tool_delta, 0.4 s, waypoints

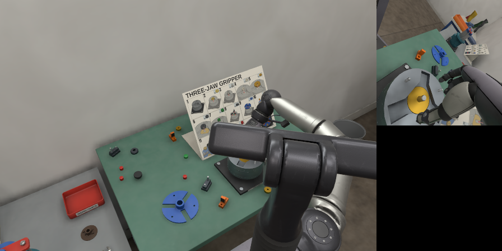R 186 735 734, 0 100 0, -87 0 -50, 48, tips 12 -2 105, 12 80 105, 5 37 62, -8 34 55. Base. Camera 1721, -3 64 77, 100 5 0

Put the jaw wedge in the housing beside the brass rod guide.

R475524482500500521492t500505501i500494501m500500499r500500499 B500500499
